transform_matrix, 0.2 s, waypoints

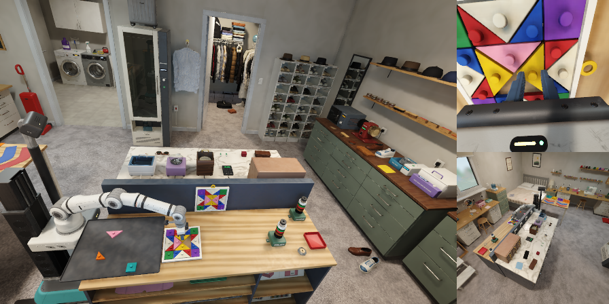R 793 -186 35, 9 0 -100, -3 100 0, 26. Base. Camera 801 -1061 1255, 20 83 -53, 98 -16 13
matrix: -0.995 -0.026 0.093 0.793 -0.026 1.000 0.003 -0.186 -0.093 0.000 -0.996 0.035; gripper: 0.026
base: 0.000 0.000 0.000

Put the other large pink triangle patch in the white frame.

matrix: -0.995 -0.026 0.093 0.793 -0.026 1.000 0.003 -0.187 -0.093 0.001 -0.996 0.035
